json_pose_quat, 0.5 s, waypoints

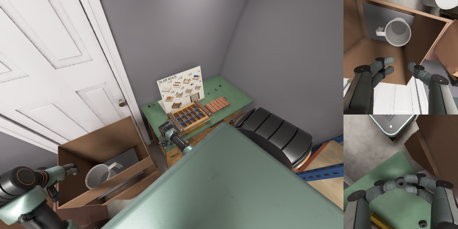R 400 -232 850, 1 2 -100, 63 78 2, 13, tips 0 -16 129, 12 14 131, -12 14 131. L 457 242 1141, 34 0 -94, -2 100 0, 28, tips 0 23 145, 12 -22 146, -12 -22 146. Base. Camera 110 -47 1686, 46 -38 -80, -63 -77 0
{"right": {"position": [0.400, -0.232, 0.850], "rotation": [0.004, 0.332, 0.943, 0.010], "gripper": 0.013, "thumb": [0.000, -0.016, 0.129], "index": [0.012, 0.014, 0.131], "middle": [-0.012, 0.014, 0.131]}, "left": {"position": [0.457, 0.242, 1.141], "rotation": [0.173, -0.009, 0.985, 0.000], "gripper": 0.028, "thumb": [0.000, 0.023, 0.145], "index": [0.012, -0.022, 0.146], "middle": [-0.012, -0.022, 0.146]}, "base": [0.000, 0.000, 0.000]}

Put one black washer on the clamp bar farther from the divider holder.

{"right": {"position": [0.393, -0.310, 0.931], "gripper": 0.000, "thumb": [0.000, -0.012, 0.127], "index": [0.012, 0.009, 0.129], "middle": [-0.012, 0.009, 0.129]}, "left": {"position": [0.457, 0.242, 1.142]}}
